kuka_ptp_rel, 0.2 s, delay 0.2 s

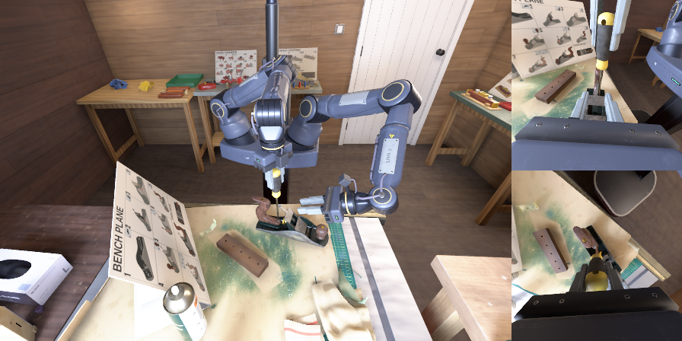R joints -71 78 -81 70 60 86 130, 482 106 208, 0 6 -100, -81 59 4, 31. L joints 41 54 29 79 -160 -75 -123, 499 197 136, -10 -92 -37, -99 10 0, 30. Torso joints 588. Base. Camera 1038 203 670, -77 -22 -59, -24 97 -5

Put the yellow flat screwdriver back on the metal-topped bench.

R: PTP_REL {A1 0.39, A2 -1.29, A3 2.20, A4 -0.09, A5 -2.13, A6 -1.11, A7 -21.42}
R: GRIP(0.5)
L: PTP_REL {A1 -0.01, A2 0.08, A3 -0.02, A4 -0.04, A5 -0.02, A6 0.02, A7 -0.03}
